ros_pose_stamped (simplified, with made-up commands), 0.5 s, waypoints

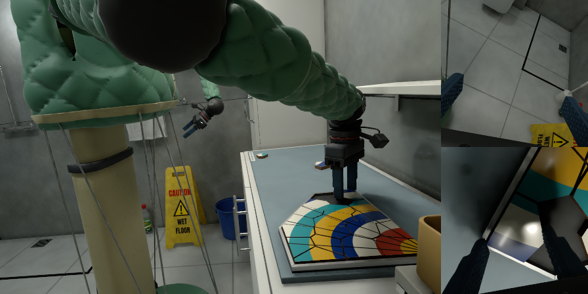R 683 -220 38, 0 -1 -100, -63 -78 1, 60. L 64 433 122, -82 -14 -55, -29 94 20, 110. Camera 515 -878 305, -20 96 -20, 98 18 -11
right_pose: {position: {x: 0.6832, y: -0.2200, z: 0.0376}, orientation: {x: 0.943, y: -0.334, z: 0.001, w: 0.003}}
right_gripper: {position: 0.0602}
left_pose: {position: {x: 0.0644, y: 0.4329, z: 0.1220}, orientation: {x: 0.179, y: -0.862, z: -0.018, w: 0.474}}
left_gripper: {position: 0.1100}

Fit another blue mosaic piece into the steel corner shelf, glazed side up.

right_pose: {position: {x: 0.6833, y: -0.2203, z: 0.0384}, orientation: {x: 0.943, y: -0.334, z: 0.001, w: 0.003}}
right_gripper: {position: 0.0752}
left_pose: {position: {x: 0.0642, y: 0.4328, z: 0.1222}, orientation: {x: 0.179, y: -0.862, z: -0.018, w: 0.474}}
